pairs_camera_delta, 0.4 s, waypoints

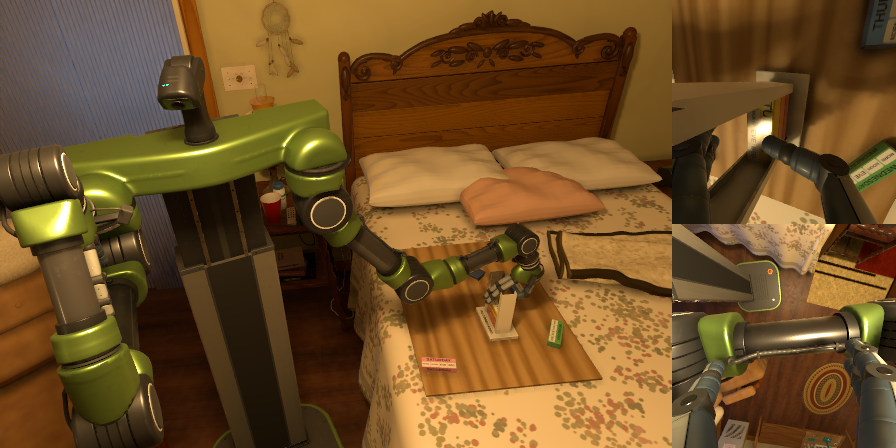R -381 95 758, 6 83 55, 37 49 -79, 126, tips 0 -75 146, 12 74 147, -12 74 147. L 542 239 1451, -22 82 53, 97 15 17, 48, tips 0 -13 132, 12 -78 145, -12 -78 145. Base. Camera 1881, -7 -83 -55

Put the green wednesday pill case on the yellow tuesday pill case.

R: thumb thumb_x=+0 thumb_y=+0 thumb_z=+0 | L: position x=-8 y=-85 z=-56 rotation rx=+0.0 ry=-0.1 rz=+0.1 grip=+1 thumb thumb_x=+0 thumb_y=+0 thumb_z=+0 index index_x=+0 index_y=+0 index_z=+0 middle middle_x=+0 middle_y=+0 middle_z=+0 | base forward=+0 left=+0 turn_left=+0.0
